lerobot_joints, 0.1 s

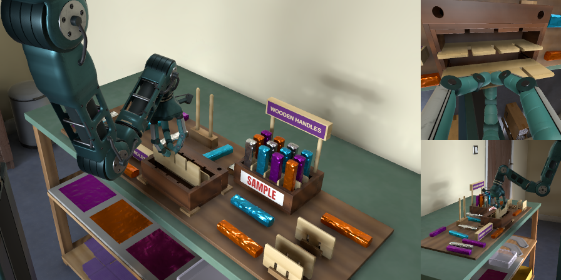R joints -49 9 112 13 -100 141, 319 256 133, 9 -27 -96, 0 -96 28, 2, tips 0 -8 150, 6 3 151, -12 7 153. Torso joints 766. Base. Camera 141 -757 834, 23 81 -55, 97 -26 2
{"j1.pos": -48.9, "j2.pos": 9.4, "j3.pos": 111.6, "j4.pos": 12.8, "j5.pos": -99.6, "j6.pos": 140.8, "grip.pos": 1, "thumb_x.pos": 0.0, "thumb_y.pos": -7.8, "thumb_z.pos": 150.1, "index_x.pos": 5.7, "index_y.pos": 3.3, "index_z.pos": 151.3, "middle_x.pos": -12.0, "middle_y.pos": 6.9, "middle_z.pos": 152.6, "t1.pos": 765.6, "forward.pos": 0.0, "left.pos": 0.0, "turn_left.pos": 0.0}

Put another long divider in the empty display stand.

{"j1.pos": -48.5, "j2.pos": 9.0, "j3.pos": 110.8, "j4.pos": 13.2, "j5.pos": -98.4, "j6.pos": 140.3, "grip.pos": 0, "thumb_x.pos": 0.0, "thumb_y.pos": 0.6, "thumb_z.pos": 146.2, "index_x.pos": -9.0, "index_y.pos": -5.4, "index_z.pos": 141.8, "middle_x.pos": 5.7, "middle_y.pos": -2.9, "middle_z.pos": 142.1, "t1.pos": 765.6, "forward.pos": 0.1, "left.pos": 0.0, "turn_left.pos": 0.0}
